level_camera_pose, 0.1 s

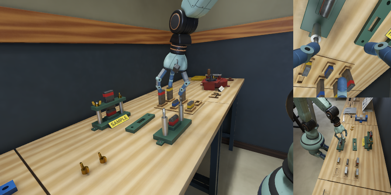R 90 144 603, -18 96 21, -76 -27 59, 78, tips 0 -47 146, 41 24 147, -40 23 146. Base. Camera 1160, -2 28 96, 100 9 0
R522536401482596521424473559078t500500500i500500500m500500500 B500500500

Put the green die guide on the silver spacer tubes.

R512539403471591531426458553080
